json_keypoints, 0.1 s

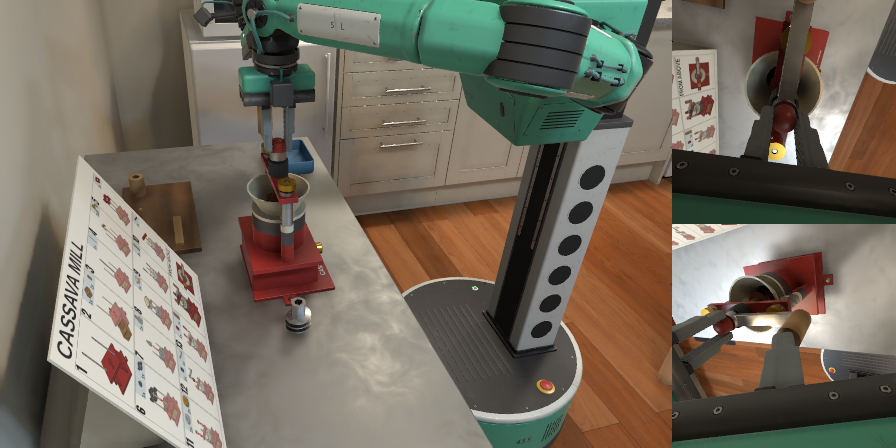R 636 84 294, -1 43 -90, 3 -90 -43, 0. L 632 203 262, -1 0 -100, -100 -3 1, 22. Camera 771 1032 655, -24 -80 -55, -97 26 5
{"right": {"points": [637.0, 32.1, 402.2, 635.3, 93.2, 298.5, 635.9, 75.2, 289.8]}, "left": {"points": [632.5, 203.3, 382.4, 610.7, 202.9, 262.5, 652.6, 204.1, 262.2]}}

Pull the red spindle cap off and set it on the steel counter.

{"right": {"points": [637.0, 33.7, 399.7, 634.9, 94.6, 295.8, 635.6, 76.6, 287.2]}, "left": {"points": [632.2, 203.4, 391.4, 621.6, 203.1, 271.5, 641.6, 203.7, 271.3]}}
